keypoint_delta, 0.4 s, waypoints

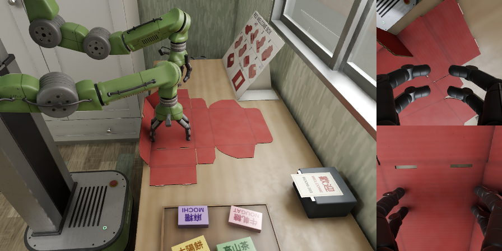R -65 629 687, 0 100 1, -100 0 -6, 111, tips 18 -63 147, 18 64 147, -18 63 147, -18 -63 147. L -41 553 928, -1 100 -4, 52 4 85, 25, tips 19 20 131, 18 -20 131, -18 -21 131, -18 21 131. Base. Camera 646, 0 65 76, 100 0 0

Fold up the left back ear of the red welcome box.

R492520499489498497519502499t500502500i500497502m500500499r500503501 L541521520486502485510494475t500500500i500499500m500500500r500500500 B500500500
